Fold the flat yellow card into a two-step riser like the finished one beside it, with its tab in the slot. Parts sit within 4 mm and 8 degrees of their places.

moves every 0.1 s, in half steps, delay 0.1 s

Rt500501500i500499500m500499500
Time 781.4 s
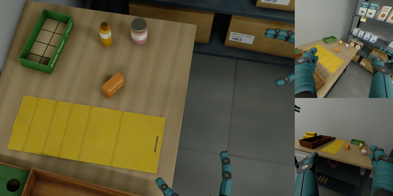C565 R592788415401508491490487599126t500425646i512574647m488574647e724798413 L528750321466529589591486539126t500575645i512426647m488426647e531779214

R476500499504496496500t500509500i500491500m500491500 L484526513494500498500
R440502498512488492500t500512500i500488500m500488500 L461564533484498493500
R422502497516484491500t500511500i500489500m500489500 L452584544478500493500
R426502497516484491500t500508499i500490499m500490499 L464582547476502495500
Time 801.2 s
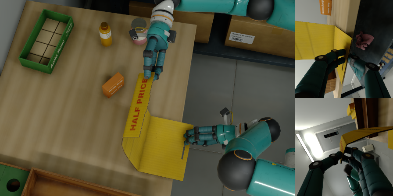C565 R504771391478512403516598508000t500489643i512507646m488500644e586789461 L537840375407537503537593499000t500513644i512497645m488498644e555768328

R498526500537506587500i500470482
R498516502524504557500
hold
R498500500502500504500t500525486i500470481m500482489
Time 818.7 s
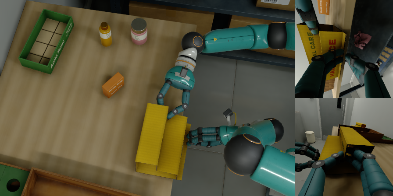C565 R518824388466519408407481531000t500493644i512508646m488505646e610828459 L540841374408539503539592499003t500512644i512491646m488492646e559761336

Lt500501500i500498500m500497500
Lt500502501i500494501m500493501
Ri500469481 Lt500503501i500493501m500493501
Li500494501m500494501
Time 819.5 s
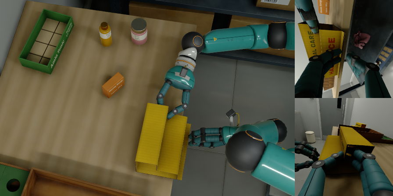C565 R518824388466519408407481531000t500493644i512508646m488505646e610828458 L542841373408539503539592499012t500515646i512486646m488486646e560760337

hold
hold
R494498500496500488500 L502478500500500498500
R486494501495500476500 L502454500500500496500
R470494505495500476500 L498444502498500492500
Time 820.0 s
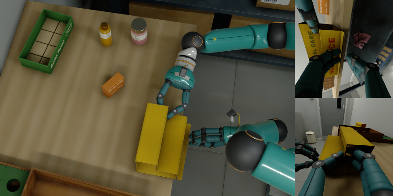C565 R518824388466519408406485531000t500493644i512508646m488505646e609827458 L542839373408539503539592499013t500515646i512485647m488486646e560759337

R456496508497500484500 L494446502496500488500
R462504507498500492500t500526485i500471481m500476486 L494446502499500486500
R478512503 L494450502499500486500
R492510502 L498468502
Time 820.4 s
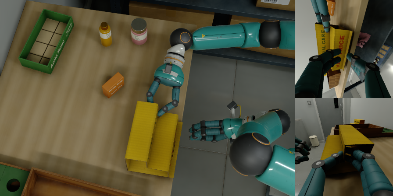C565 R510824390469521407405498531000t500493644i512506646m488506646e602822456 L541827373411546502546589497013t500515646i512485647m488486646e560746330

R496508502
L498500500
R498508502
Rt500521488i500479487m500481489
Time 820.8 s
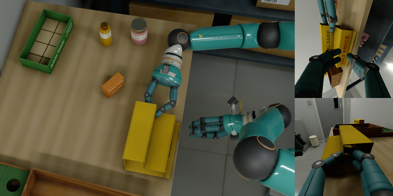C565 R509824390469521407405498531000t500492645i512506646m488506646e601822455 L541823374413549502549587497013t500515646i512485647m488486646e560742327

Rt500507497i500492496m500493497
R500506504t500499500i500501500m500501500
Rt500498500i500502500m500502500
R500504506t500497500i500503500m500503500
R500500504t500497500i500504500m500504500
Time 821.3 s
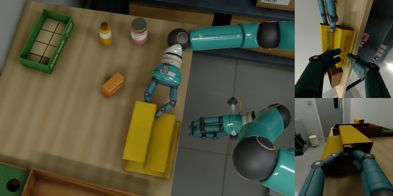C565 R509825390469521407405498531001t500490645i512508646m488508647e601822455 L541823373413549502549587497013t500515646i512485647m488486646e560742327

R502494504t500487500i500512500m500513500
R504494510t500486500i500515500m500515500
R503496520
R507496532i500508501m500507500
